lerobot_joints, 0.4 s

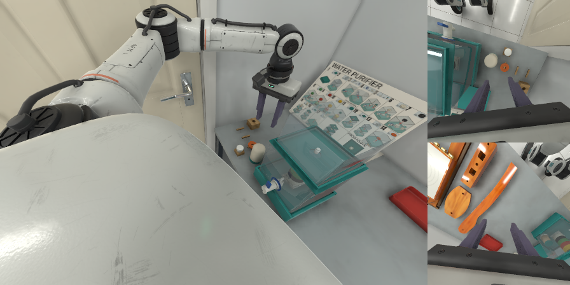R joints 111 64 -100 110 96 -85 29, 469 -298 259, 20 6 -98, -28 96 0, 67. L joints 101 51 -103 88 94 -82 46, 535 310 189, 10 0 -100, -17 99 -2, 52. Torso joints 382. Base. Head 54 49. Camera 116 64 568, 38 53 -75, 81 -58 0
{"right_j1.pos": 111.0, "right_j2.pos": 64.4, "right_j3.pos": -99.8, "right_j4.pos": 110.0, "right_j5.pos": 95.9, "right_j6.pos": -84.8, "right_j7.pos": 29.2, "right_grip.pos": 53, "left_j1.pos": 101.4, "left_j2.pos": 51.2, "left_j3.pos": -102.9, "left_j4.pos": 88.3, "left_j5.pos": 94.1, "left_j6.pos": -81.8, "left_j7.pos": 45.9, "left_grip.pos": 41, "t1.pos": 382.2, "forward.pos": 0.0, "left.pos": 0.0, "turn_left.pos": 0.0, "pan.pos": 54.4, "tilt.pos": 48.9}

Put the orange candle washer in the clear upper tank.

{"right_j1.pos": 111.0, "right_j2.pos": 64.5, "right_j3.pos": -99.8, "right_j4.pos": 110.0, "right_j5.pos": 95.8, "right_j6.pos": -84.7, "right_j7.pos": 29.2, "right_grip.pos": 53, "left_j1.pos": 91.1, "left_j2.pos": 48.9, "left_j3.pos": -105.0, "left_j4.pos": 79.7, "left_j5.pos": 92.6, "left_j6.pos": -75.1, "left_j7.pos": 44.1, "left_grip.pos": 48, "t1.pos": 382.4, "forward.pos": 0.0, "left.pos": -0.1, "turn_left.pos": 0.0, "pan.pos": 54.4, "tilt.pos": 48.9}
